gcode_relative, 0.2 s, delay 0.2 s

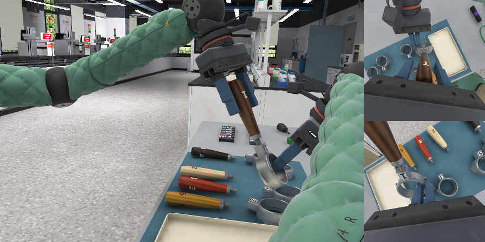R 938 -39 996, -32 50 -81, 83 56 1, 7. L 871 8 1112, 25 -40 -88, -95 -30 -13, 52. Camera 492 -493 1218, 43 88 -22, 90 -43 3

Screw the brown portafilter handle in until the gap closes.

T1 G91 G1 X0.0 Y-0.1 Z0.0 A0.0 B0.0 C0.0 S0.5
T2 G91 G1 X0.3 Y-0.6 Z0.1 A0.0 B0.0 C0.0 S12.3
